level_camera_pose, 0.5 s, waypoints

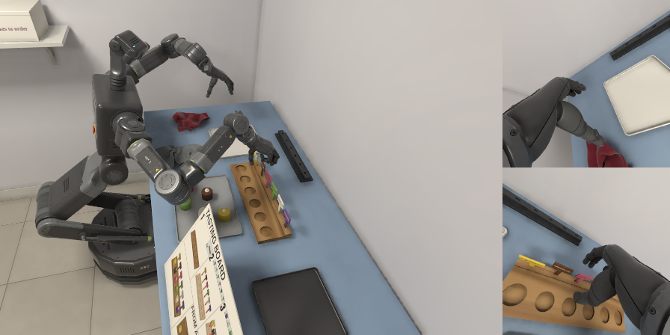R 100 814 972, 3 100 1, 99 -3 12, 61, tips 15 8 124, 24 85 125, 6 85 125, -10 40 66, -21 40 59. L -95 748 1379, 0 100 0, -92 0 -40, 96, tips 15 12 123, 21 -106 124, 4 -106 125, -13 -107 122, -28 -104 102. Base. Camera 1770, 5 66 75, 100 -7 0
R525703493503600501599497512061t500500500i500500500m500500500r500500500l500500500 L476687595500600500408500460096t500500500i500500500m500500500r500500500l500500500 B500500500

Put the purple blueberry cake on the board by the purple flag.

R518698464500600500588500453062r500500499
